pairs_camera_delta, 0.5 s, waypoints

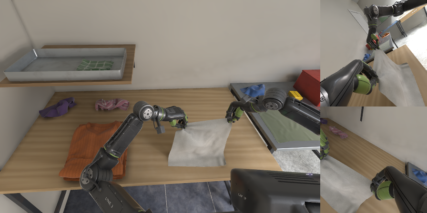R 326 68 799, -26 81 53, -20 -58 79, 0, tips 16 49 121, 19 58 126, 4 53 124, -12 51 121, -27 53 109. L 96 93 785, 33 62 71, -86 51 -6, 0, tips 15 -48 120, 23 -58 125, 4 -58 126, -12 -52 122, -28 -54 110. Base. Camera 777, 1 -76 -65

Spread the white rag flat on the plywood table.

R: position x=-5 y=+4 z=+74 rotation rx=-0.7 ry=+1.5 rz=-3.1 thumb thumb_x=+3 thumb_y=+18 thumb_z=-10 index index_x=+0 index_y=-19 index_z=-8 middle middle_x=+1 middle_y=-4 middle_z=-2 ring ring_x=+0 ring_y=+1 ring_z=+0 little little_x=+0 little_y=+0 little_z=+0 | L: position x=-4 y=+4 z=+70 rotation rx=+0.0 ry=-0.4 rz=+0.1 thumb thumb_x=+4 thumb_y=-17 thumb_z=-9 index index_x=-2 index_y=+17 index_z=-7 middle middle_x=+1 middle_y=+7 middle_z=-4 ring ring_x=+0 ring_y=+0 ring_z=+0 little little_x=+0 little_y=-1 little_z=+0 | base forward=+0 left=+1 turn_left=+0.0
